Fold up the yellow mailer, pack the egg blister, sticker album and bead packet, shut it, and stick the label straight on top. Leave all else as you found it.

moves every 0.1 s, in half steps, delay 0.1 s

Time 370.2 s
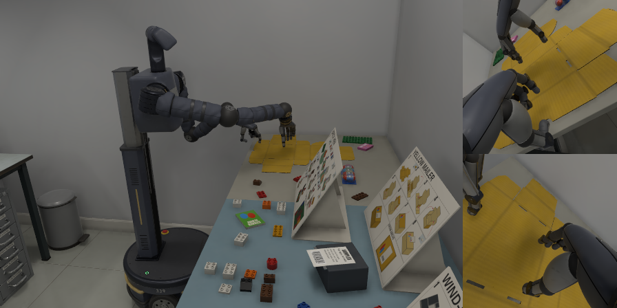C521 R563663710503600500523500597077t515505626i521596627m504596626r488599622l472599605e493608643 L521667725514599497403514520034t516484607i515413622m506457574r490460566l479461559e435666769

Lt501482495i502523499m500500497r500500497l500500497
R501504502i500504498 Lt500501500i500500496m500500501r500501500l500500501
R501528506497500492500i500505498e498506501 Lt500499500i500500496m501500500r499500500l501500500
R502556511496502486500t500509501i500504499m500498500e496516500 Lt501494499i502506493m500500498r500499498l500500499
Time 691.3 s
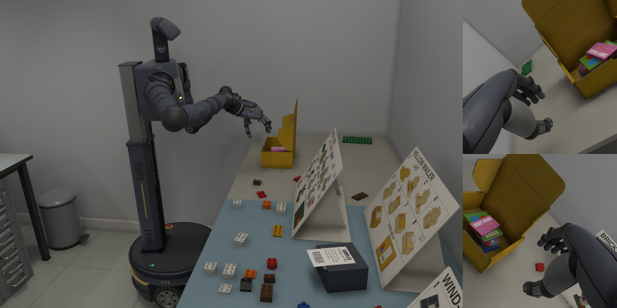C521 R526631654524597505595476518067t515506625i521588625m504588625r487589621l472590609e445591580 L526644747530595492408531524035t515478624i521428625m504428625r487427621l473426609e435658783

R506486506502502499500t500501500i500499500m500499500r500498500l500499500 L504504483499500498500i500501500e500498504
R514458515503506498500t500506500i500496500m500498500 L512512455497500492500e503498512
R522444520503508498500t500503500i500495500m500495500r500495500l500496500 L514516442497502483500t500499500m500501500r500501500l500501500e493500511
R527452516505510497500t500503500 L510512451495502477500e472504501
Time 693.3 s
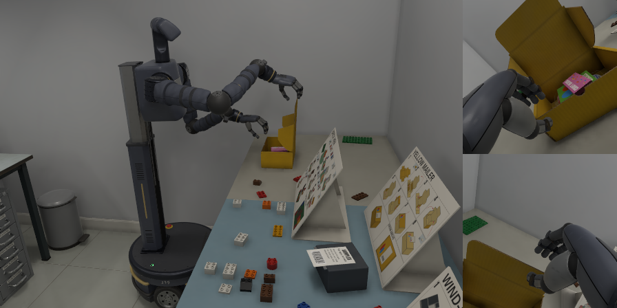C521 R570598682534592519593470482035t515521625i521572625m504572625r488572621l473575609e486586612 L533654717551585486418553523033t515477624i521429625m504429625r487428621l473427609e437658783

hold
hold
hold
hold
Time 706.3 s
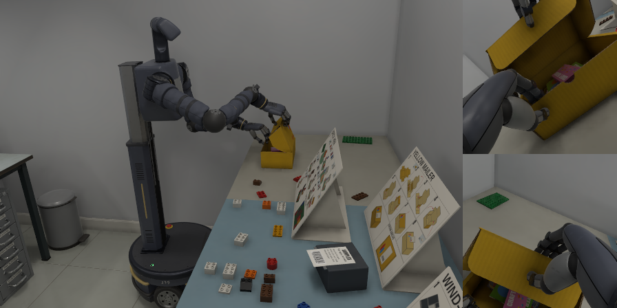C521 R555632691522593531597483482031t516522624i521568625m504570625r488574622l473567609e480603611 L537665716550585482420553530004t517461624i522440625m506443626r487444622l473428609e438657786

Ll500505500
Lt500504500i500497500m499496499r500495500l500503500
Lt499505500i499497500l500503500
L500500500i499497500m498497499r500495500
Lt499503501i499500500
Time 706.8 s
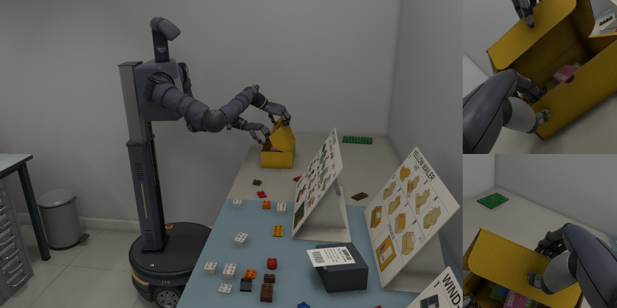C521 R555632691522593531597483482032t516523624i521569625m504570625r488574622l473566609e480603611 L537665716550585481421553530011t516465624i522437625m506440625r487440622l472431609e438657786

L500500500t499504501i499500500m499497500r500497500l501499500
hold
L494492501t500503500i500499500m500497500r500497500l501497500
L480468503l500498500
L464458499499500498500t500501500l499501500
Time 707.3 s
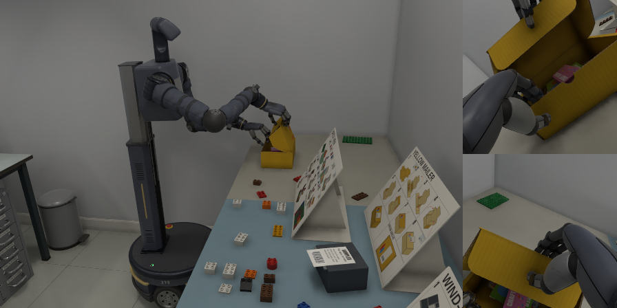C521 R555632691522593531597483482032t516522624i521569625m504570625r488574622l473566609e480603611 L537664716550585481421553530019t515470625i521436625m504436625r487436622l473430609e438657787

L445480487497502492500i500501500l499504500
L441510478496502490500t500499500i500501500r500503500l499505500e436506495
L461528479497502492500t501490497i500504499m500502499l500505500
L489532486499502494500t500495500i500505500m499505500r500505500l500505500
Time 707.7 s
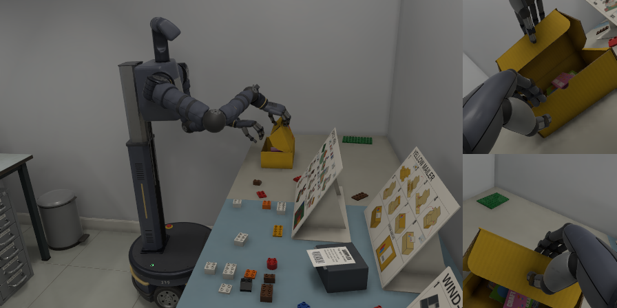C521 R555631691522593531597483482032t516522624i521569625m504570625r488574622l473567609e480603611 L526660713553582480423557529021t515471624i521435625m505435625r487435622l472433609e429658786

Ri500499500 L506534491l500504500
R498506501500502496500 L516530495t499500502i500503501m500504501r500505500l500505500
R485514502498502485500 L518528496t499497500i500504500m500504500l500504500
R472522503495502477500 L518524496t500494498i500504499m500502499r500503500l500503500
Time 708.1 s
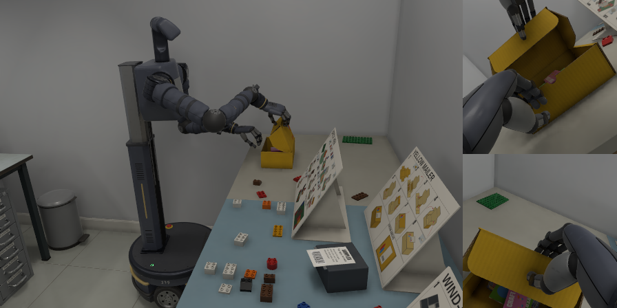C521 R555632691524592530596481481032t516522624i521568625m504570625r488574622l473567609e480604611 L526667711555581479425559530011t515466625i521440625m504440625r487440622l472438609e426658785

R464526506494502471500 L523514495t500498500i500502500m500501500
R464530506493500466500l499500500 L526506496t501493498i500504499m500502499l500501500
R465534505494500464500 Lt502483494i499509497m500505499
R466534507494500464500 Lt503473487i499515494m501507497
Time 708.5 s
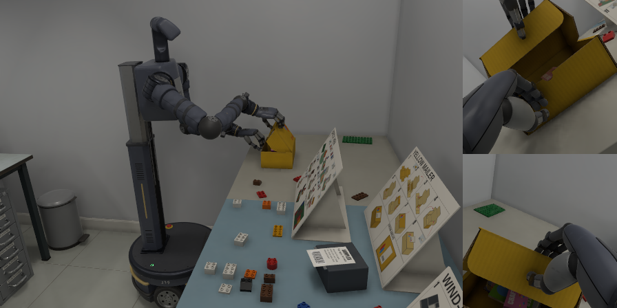C521 R549636692542587526591462482032t516522624i521569625m504570625r488574622l473567609e475611609 L531670710555581479425559530003t515461624i521444625m504443625r487443622l472441609e429658783

R468536506492500465500t498501500l500499500e471544502 L500500500t499505502i500498501m500499501
R471538506493500466500e472540503
R474540504495502465500l501499500e469542507 Lt500509503i500498501
R478540502495500465500 Li500499500
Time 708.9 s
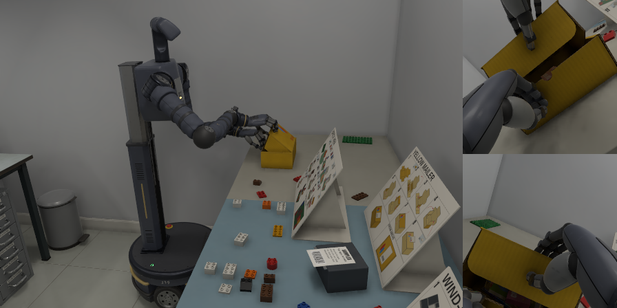C521 R543642693563575522578439485033t516522624i521569625m504570625r488574622l472567609e468620609 L531670710555581479425559530000t515458623i521445625m504445625r487443622l472442609e429659782

R480538503493500466500
R483532503495500473500
R492520503498500485500
R498508501
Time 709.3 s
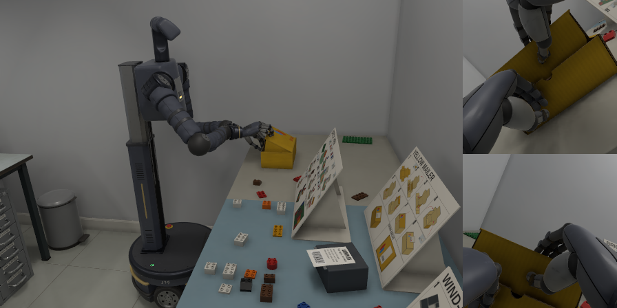C521 R539649694578559519562422488033t516521624i521569625m504570625r488574622l473568610e463628611 L531670710555581479425559530003t515462624i521444625m504444625r487443622l472442609e429658782

hold
hold
R500504500497506499500t500501500l500500499
R498508501493510497500i500499500l500500499
